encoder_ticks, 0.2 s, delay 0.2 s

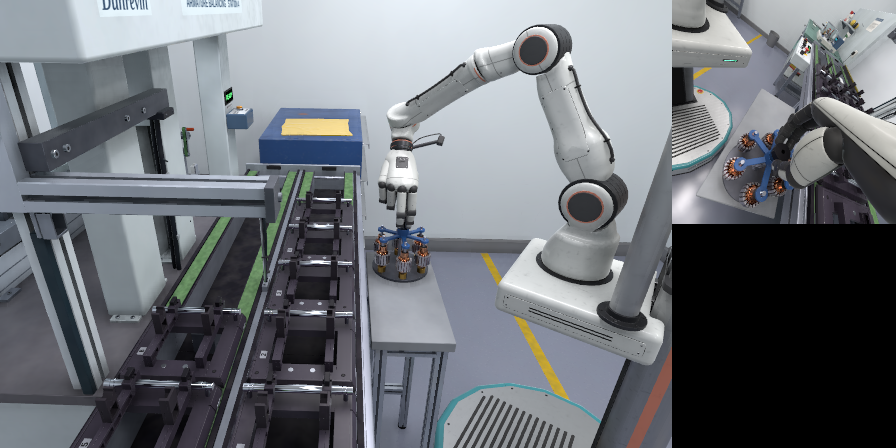R joints 6 24 102 -122 -94 70, 507 47 946, 0 -1 -100, -49 87 0, 27, tips 20 42 176, 34 90 177, 8 91 177, -14 58 81, -31 59 73. Torso joints 523. Base. Camera -21 1088 1494, 54 -72 -44, -80 -60 1
2118,2321,3214,660,977,2850,27,20,42,176,34,90,177,8,91,177,-14,58,81,-31,59,73,523,0,0,2048

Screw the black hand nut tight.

2177,2139,3467,745,1387,3021,12,24,73,164,31,75,172,8,75,170,-15,62,79,-31,60,73,523,0,0,2048
